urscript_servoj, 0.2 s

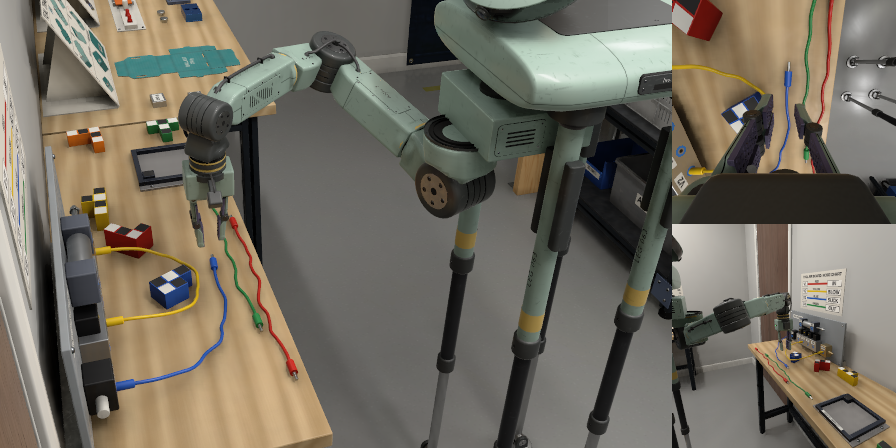R joints 70 109 -80 111 107 -95 136, 664 -105 107, 2 -8 -100, -100 5 -2, 27. Torso joints 600. Base. Camera 860 1127 973, -28 -78 -57, -95 32 2
servoj([1.2199, 1.9085, -1.3898, 1.9313, 1.8761, -1.6559, 2.3667])
rq_move(198)
set_torso([0.600])
set_base([0.000, 0.000, 0.0000])

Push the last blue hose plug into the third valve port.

servoj([1.2072, 1.9015, -1.4270, 1.9511, 1.8623, -1.6473, 2.4260])
set_torso([0.602])
set_base([0.000, 0.000, 0.0001])
